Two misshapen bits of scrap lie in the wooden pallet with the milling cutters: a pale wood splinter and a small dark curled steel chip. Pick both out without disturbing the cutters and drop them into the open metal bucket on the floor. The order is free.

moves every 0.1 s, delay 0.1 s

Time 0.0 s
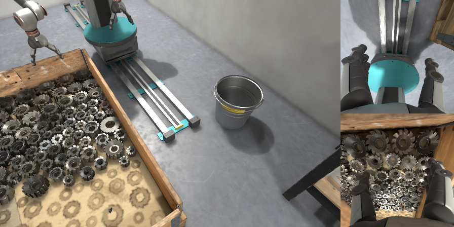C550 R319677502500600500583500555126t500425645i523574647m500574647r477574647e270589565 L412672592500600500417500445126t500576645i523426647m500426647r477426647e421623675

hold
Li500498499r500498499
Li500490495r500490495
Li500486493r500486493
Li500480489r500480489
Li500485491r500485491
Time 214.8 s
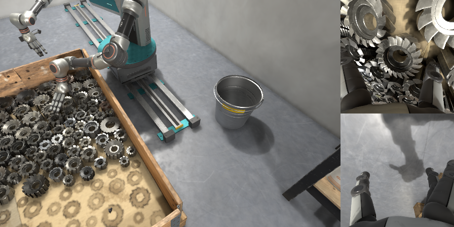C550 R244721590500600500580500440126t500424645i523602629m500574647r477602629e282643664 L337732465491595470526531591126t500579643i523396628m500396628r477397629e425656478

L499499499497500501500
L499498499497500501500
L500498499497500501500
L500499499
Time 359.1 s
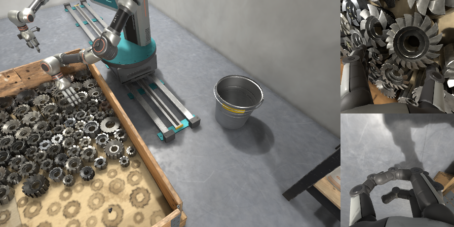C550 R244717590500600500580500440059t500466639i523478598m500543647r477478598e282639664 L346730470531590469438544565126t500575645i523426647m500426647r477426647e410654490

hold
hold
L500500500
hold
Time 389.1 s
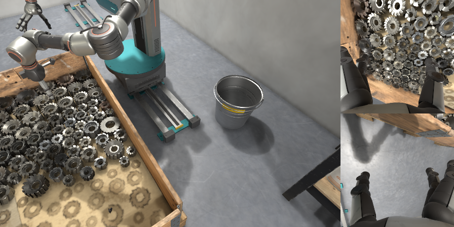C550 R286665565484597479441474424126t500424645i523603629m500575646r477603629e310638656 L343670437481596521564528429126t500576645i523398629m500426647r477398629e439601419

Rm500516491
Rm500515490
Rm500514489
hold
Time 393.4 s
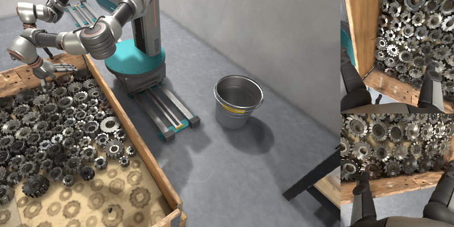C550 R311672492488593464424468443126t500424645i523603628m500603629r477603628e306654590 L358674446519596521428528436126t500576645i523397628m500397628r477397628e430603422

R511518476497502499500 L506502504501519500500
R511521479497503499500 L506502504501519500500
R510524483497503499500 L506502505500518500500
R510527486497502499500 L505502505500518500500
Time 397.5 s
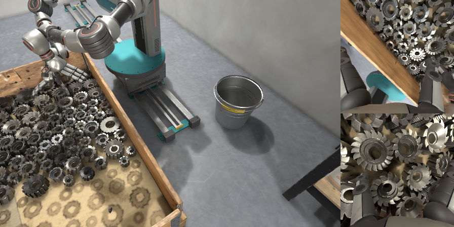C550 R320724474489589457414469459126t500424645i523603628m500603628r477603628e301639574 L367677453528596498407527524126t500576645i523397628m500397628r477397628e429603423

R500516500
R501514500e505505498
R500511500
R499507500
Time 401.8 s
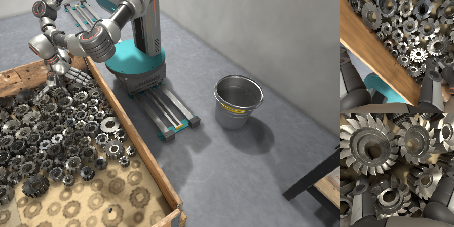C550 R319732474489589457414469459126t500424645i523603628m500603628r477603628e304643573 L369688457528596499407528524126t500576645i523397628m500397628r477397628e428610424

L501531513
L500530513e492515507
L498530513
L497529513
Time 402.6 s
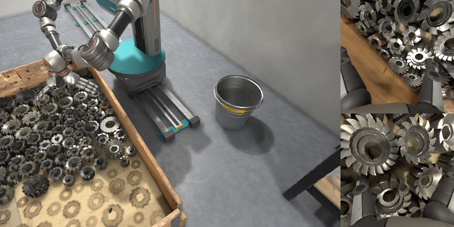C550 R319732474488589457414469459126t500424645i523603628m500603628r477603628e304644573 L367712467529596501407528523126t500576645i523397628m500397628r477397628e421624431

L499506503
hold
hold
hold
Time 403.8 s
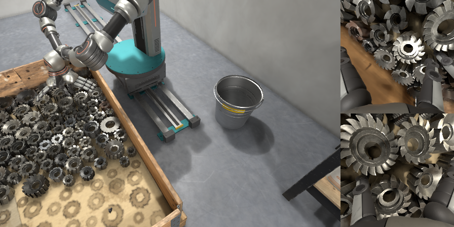C550 R319732474488589457414469459126t500424645i523603628m500603628r477603628e304644573 L359719479529596501407528523126t500576645i523397628m500397628r477397628e412629439

L500514501
L500514500
L500513500
L500512500
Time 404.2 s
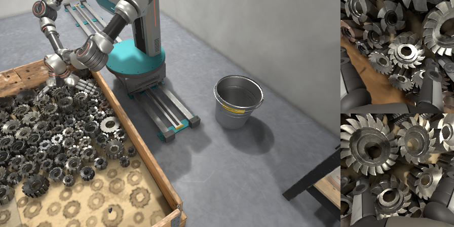C550 R319732474488589457414469459126t500424645i523603628m500603628r477603628e304644573 L359725479529596501407528523126t500576645i523397628m500397628r477397628e412634442

L500507500
L500502500
hold
hold
L501504501
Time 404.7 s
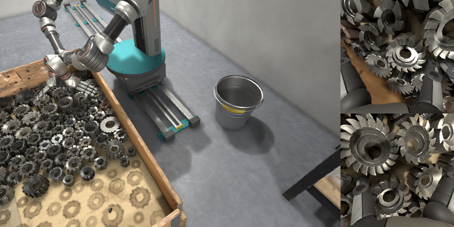C550 R319732474488589457414469459126t500424645i523603628m500603628r477603628e304644573 L359727479528596501407528523126t500576645i523397628m500397628r477397628e412635443

L501508501
L501508501
L501507501
L501506501
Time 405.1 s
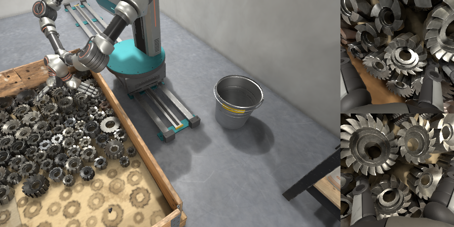C550 R319732474488589457414469459126t500424645i523603628m500603628r477603628e304644573 L360730479529596501407528523126t500576645i523397628m500397628r477397628e412636444

L501504501
hold
hold
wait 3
L500502500
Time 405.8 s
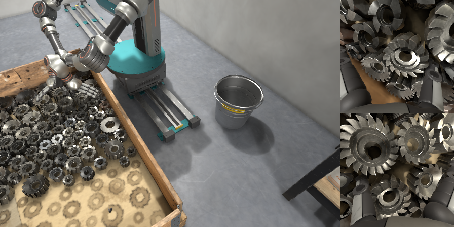C550 R319732474488589457414469459126t500424645i523603628m500603628r477603628e304644573 L360731480528596501407528523126t500576645i523397628m500397628r477397628e412637444

L500504500
hold
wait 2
L501501500
hold
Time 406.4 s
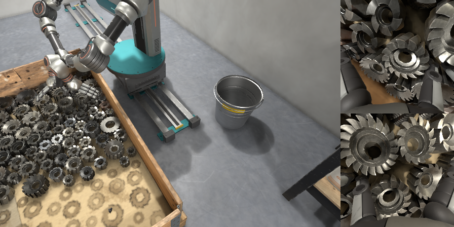C550 R319732474488589457414469459126t500424645i523603628m500603628r477603628e304644573 L360732480528596501407528523126t500576645i523397628m500397628r477397628e412638445

L500501500
hold
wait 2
L500500500499500500500
L499500501498500499500
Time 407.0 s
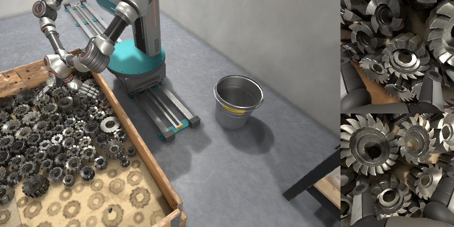C550 R319732474488589457414469459126t500424645i523603628m500603628r477603628e304644573 L360733480528596501407528523126t500576645i523397628m500397628r477397628e412638445

hold
L499501500
hold
hold
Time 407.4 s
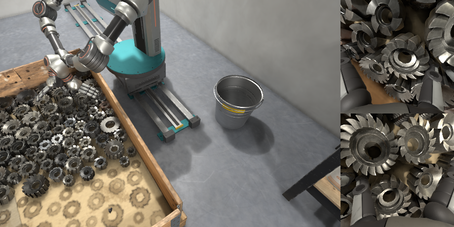C550 R319732474488589457414469459126t500424645i523603628m500603628r477603628e304644573 L360733480529596499407529522126t500576645i523397628m500397628r477397628e411638446

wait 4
L500501500
hold
hold
hold
L500500500
R500499500
hold
hold
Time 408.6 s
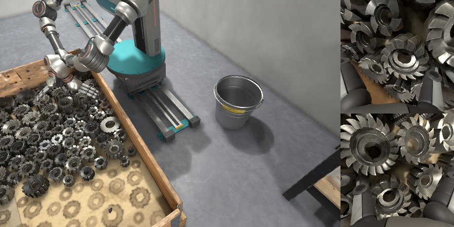C550 R320732474488589457414469459126t500424645i523603628m500603628r477603628e304644573 L360733480529596499407528522126t500576645i523397628m500397628r477397628e411638446

hold
hold
L499500500
hold
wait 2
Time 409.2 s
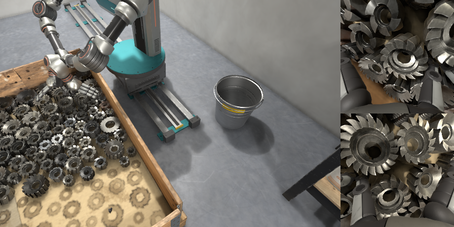C550 R319732474488589457414469459126t500424645i523603628m500603628r477603628e304644573 L359733480529596499407529522126t500576645i523397628m500397628r477397628e410638446

hold
L499500499
hold
hold
hold
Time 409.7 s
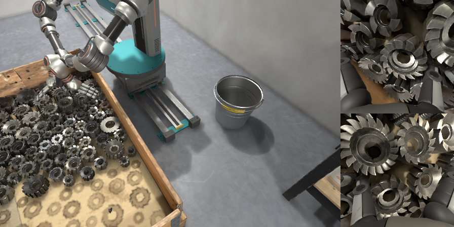C550 R319732474488589457414469459126t500424645i523603628m500603628r477603628e304644573 L359733479529596499407529522126t500576645i523397628m500397628r477397628e410638446

hold
L500499499
L500498499
L500498500e498495499
L499498500
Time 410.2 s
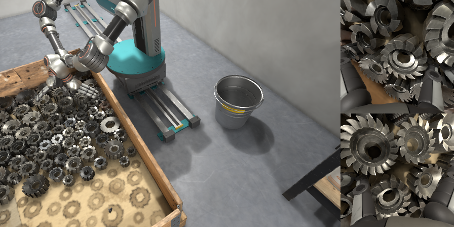C550 R319732474488589457414469459126t500425645i523603628m500603628r477603628e304644573 L359733479529596499407529523126t500576645i523397628m500397628r477397628e410638446

R500501500 L499497500
L500498500
L500499500
L500499500
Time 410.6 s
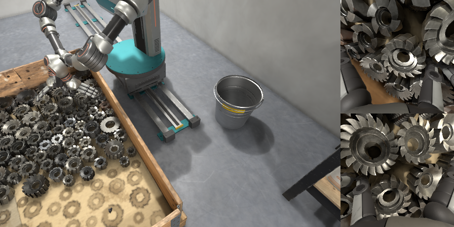C550 R319732474488589457414469459126t500424645i523603628m500603628r477603628e304643573 L359732479529596499407529522126t500576645i523397628m500397628r477397628e410636445

hold
hold
hold
R500499500 L501495500
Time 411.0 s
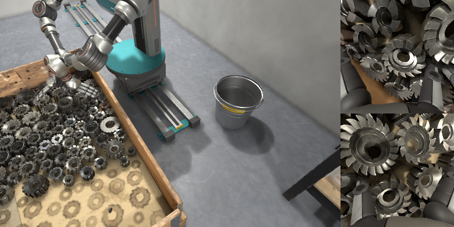C550 R319732474488589457414469459126t500424645i523603628m500603628r477603628e304643573 L359731479529596499407529522126t500576645i523397628m500397628r477397628e410636445

R500498500 L501489499
R500497499 L500482499
R500497500 L500477499
R501497500 L501476499
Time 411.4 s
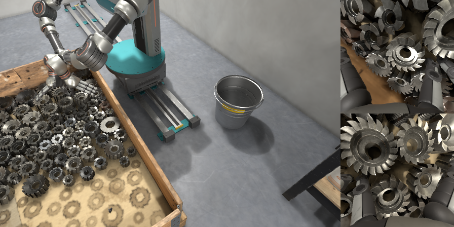C550 R319731474488589457414469459126t500424645i523603628m500603628r477603628e304643573 L359725479529596499407529522126t500576645i523397628m500397628r477397628e410633443

R500498500 L502478499
R500499500 L505483493500500500500
L509487486
L512490482
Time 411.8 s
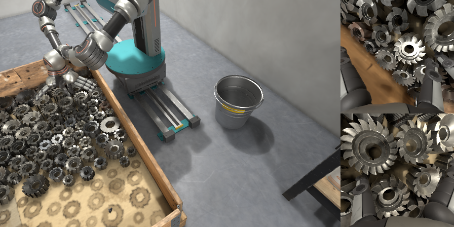C550 R320731474488589457414469459126t500424645i523603628m500603628r477603628e304643573 L361716476528596499407528522126t500576645i523397628m500397628r477397628e414627437

L515493480
L515496480
L512498483
L507499490
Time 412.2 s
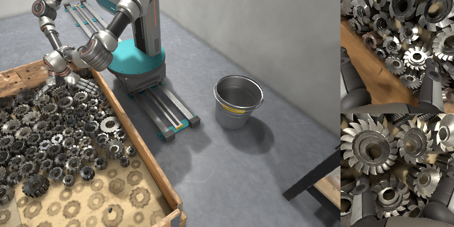C550 R320731474488589457414469459126t500424645i523603628m500603628r477603628e304643573 L367714467529596499407528522126t500576645i523397628m500397628r477397628e421625432

hold
hold
L500500500
R500500500501500500500
R503499499504499501500
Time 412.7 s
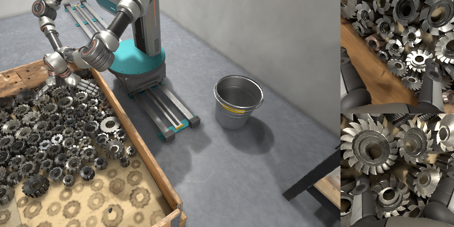C550 R320731474488589457414469459126t500424645i523603628m500603628r477603628e304643573 L368714467529596499407528522126t500576645i523397628m500397628r477397628e422625431

R505498497507498503500
R507499497508498504500
R508500498508498504500e505492481
R508501500506498504500e505494484
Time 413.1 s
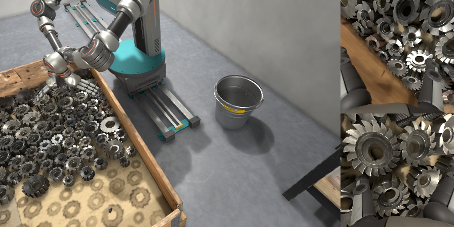C550 R321730473486592464416470455126t500424645i523603628m500603628r477603628e305641568 L368714467529596499407528522126t500576645i523397628m500397628r477397628e422625431

R505501500504499503500
R502502501503500501500
R501503500
hold
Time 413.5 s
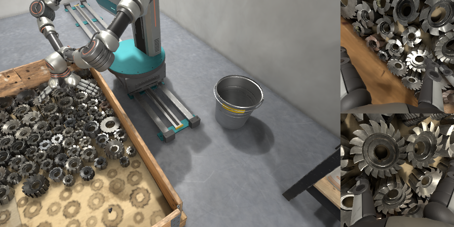C550 R324731474483594471418470451126t500424645i523603628m500603628r477603628e307639563 L368714467529596499407528522126t500576645i523397628m500397628r477397628e422625431

hold
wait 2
R500501500
hold
hold
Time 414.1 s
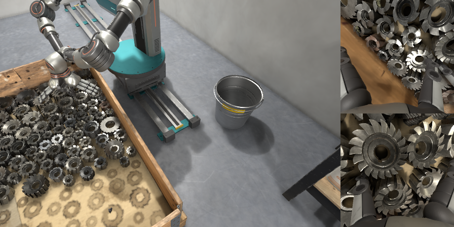C550 R324732474483594471418470451126t500424645i523603628m500603628r477603628e307639563 L368714467529596499407528522126t500576645i523397628m500397628r477397628e422625431

hold
hold
hold
R500501500
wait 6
R500501500
hold
hold
R500500500
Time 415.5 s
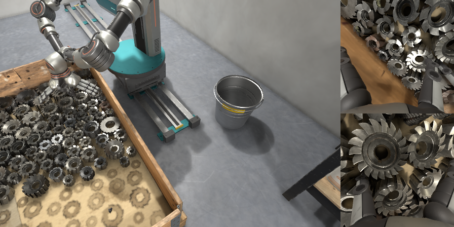C550 R324732474483594471418470451126t500424645i523603628m500603628r477603628e307640563 L368714467529596499407528522126t500576645i523397628m500397628r477397628e422625431

R499499501
R498500501501500501500
R497501500503500501500
R496501501504500500500
R496500501503500500500
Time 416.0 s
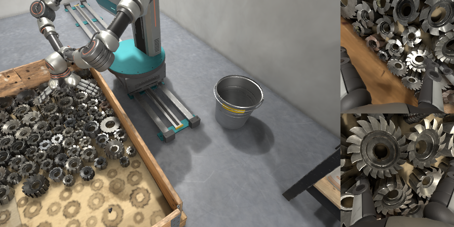C550 R323732474483595474418471450126t500424645i523603628m500603628r477603628e308639561 L368714467529596499407528522126t500576645i523397628m500397628r477397628e422625431

R497500500502500501500
R499500500
hold
hold
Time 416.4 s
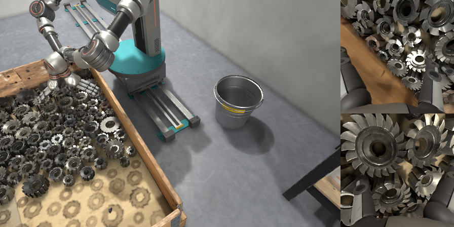C550 R322732474482595476418472450126t500424645i523603628m500603628r477603628e308638561 L368714467529596499407528522126t500576645i523397628m500397628r477397628e422625431

R500498500
R500495499499500500500
R498491499495500498500
R496487499491500497500
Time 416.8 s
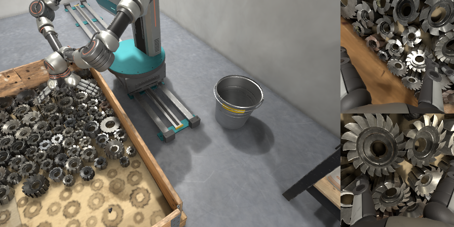C550 R322731474482595475418471450126t500424645i523603628m500603628r477603628e306638562 L368714467529596499407528522126t500576645i523397628m500397628r477397628e422625431

R495485501488502496500
R495483502488503495500e485499526
R496481502491502495500e487495520
R498482502495502497500e490494514
